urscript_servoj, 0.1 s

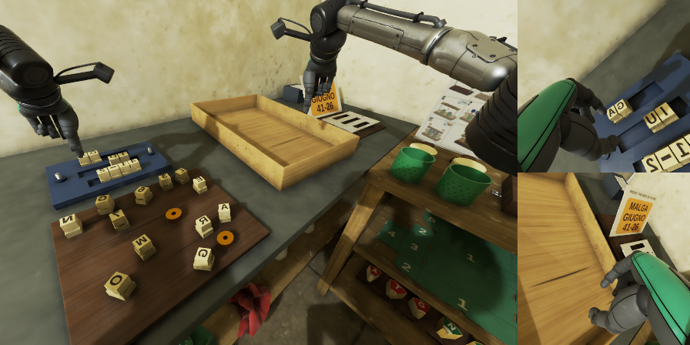R joints 135 21 -110 41 87 -73 43, 792 -257 162, -1 -2 -100, 92 -40 0, 20, tips 16 22 124, 15 71 126, 7 43 74, -10 41 66, -22 39 60. L joints 141 40 -121 75 79 -68 66, 732 310 78, 0 3 -100, -86 -52 -1, 20, tips 15 -22 124, 15 -72 125, 6 -43 74, -10 -40 66, -22 -39 60. Torso joints 78. Base. Head -10 14. Camera 260 -17 328, 79 -18 -58, -17 -98 7
servoj([2.3618, 0.3620, -1.9126, 0.7069, 1.5192, -1.2718, 0.7463]) # right
rq_move(202) # right
set_thumb([0.016, 0.022, 0.124]) # right
set_index([0.015, 0.071, 0.126]) # right
set_middle([0.007, 0.043, 0.074]) # right
set_ring([-0.010, 0.041, 0.066]) # right
set_little([-0.022, 0.039, 0.060]) # right
servoj([2.4564, 0.7035, -2.1193, 1.3084, 1.3785, -1.1943, 1.1598]) # left
rq_move(202) # left
set_thumb([0.015, -0.022, 0.124]) # left
set_index([0.015, -0.072, 0.125]) # left
set_middle([0.006, -0.043, 0.074]) # left
set_ring([-0.010, -0.040, 0.066]) # left
set_little([-0.022, -0.039, 0.060]) # left
set_torso([0.078])
set_base([0.000, 0.000, 0.0000])
set_head([-0.1824, 0.2484])

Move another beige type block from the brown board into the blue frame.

servoj([2.3628, 0.3607, -1.9125, 0.7054, 1.5190, -1.2724, 0.7459]) # right
rq_move(201) # right
set_little([-0.021, 0.039, 0.060]) # right
servoj([2.5429, 0.8069, -2.1351, 1.5621, 1.3518, -1.2100, 1.2150]) # left
rq_move(203) # left
set_thumb([0.015, -0.023, 0.124]) # left
set_index([0.015, -0.071, 0.125]) # left
set_base([0.000, 0.000, 0.0002])
